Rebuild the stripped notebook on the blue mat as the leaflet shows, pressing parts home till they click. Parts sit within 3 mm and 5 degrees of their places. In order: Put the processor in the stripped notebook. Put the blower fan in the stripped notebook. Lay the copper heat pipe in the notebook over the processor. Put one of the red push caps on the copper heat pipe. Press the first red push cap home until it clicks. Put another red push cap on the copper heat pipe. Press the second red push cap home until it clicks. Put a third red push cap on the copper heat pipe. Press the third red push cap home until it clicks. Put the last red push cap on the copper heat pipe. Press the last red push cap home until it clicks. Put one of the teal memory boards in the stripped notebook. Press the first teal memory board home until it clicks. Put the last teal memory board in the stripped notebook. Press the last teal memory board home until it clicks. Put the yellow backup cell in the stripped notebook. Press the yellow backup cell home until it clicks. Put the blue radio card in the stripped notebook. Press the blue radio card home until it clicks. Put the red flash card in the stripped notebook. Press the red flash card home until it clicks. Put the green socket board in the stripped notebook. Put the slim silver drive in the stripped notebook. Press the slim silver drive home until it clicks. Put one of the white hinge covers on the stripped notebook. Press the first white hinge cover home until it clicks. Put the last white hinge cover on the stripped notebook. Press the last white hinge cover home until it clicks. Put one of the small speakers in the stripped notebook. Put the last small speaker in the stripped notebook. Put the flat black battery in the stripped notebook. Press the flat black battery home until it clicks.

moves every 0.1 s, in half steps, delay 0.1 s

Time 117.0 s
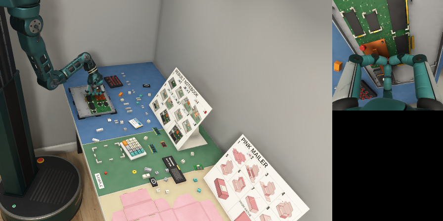C537 R429779632500600500407500536007t500490636i510506636m489506636e378728582

R500508500i492496493m507497495
Ri492496493m507497495
Ri492496493m507497495
Ri492496493m507497495
Ri492496493m507498495
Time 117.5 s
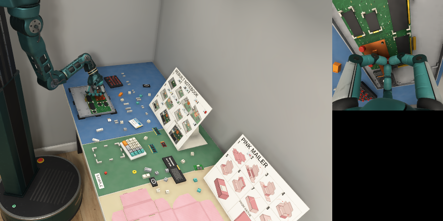C537 R429780632500600500407500536007t500490636i510506636m489506636e378727582

Ri492496493m507497495
Rt500502499i494497496m506498497
Rt500501500i498499499m502499499
Rt500499500i501500500m499500500
Ri502501501m499501500
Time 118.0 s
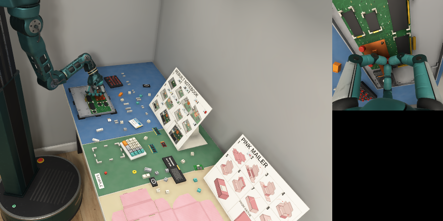C537 R429780632500600500407500536007t500489637i510506636m489506636e378727582

Rt500498500i502501500m498501500
Rt500497500i503502500m497502500
Rt500497500m498501500
Rt500497500
hold
